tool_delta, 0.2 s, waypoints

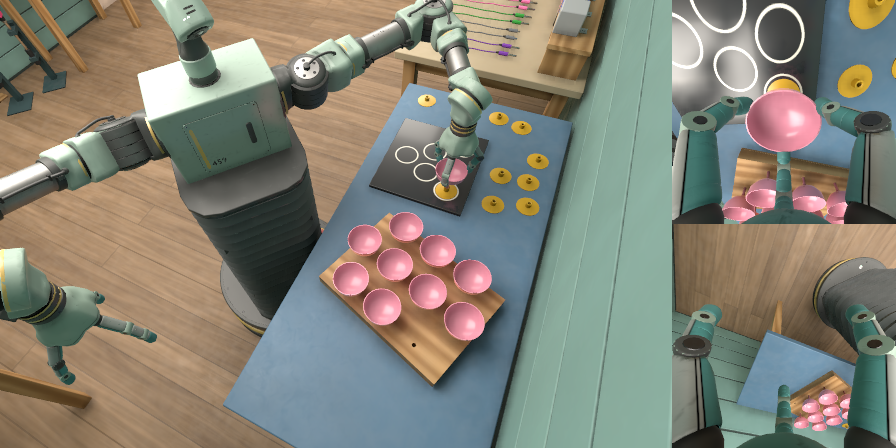R -462 663 206, 0 100 0, 53 0 85, 142, tips 0 -82 147, 71 41 147, -71 41 147. L 251 843 698, 0 100 -1, 100 0 2, 76, tips 0 46 147, 40 -23 146, -40 -23 147. Base. Camera 952, -6 84 54, 100 8 0

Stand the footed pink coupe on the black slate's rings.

R500500500500500500500 L499500502500500500485t500490499i487507498m513507498 B500500500
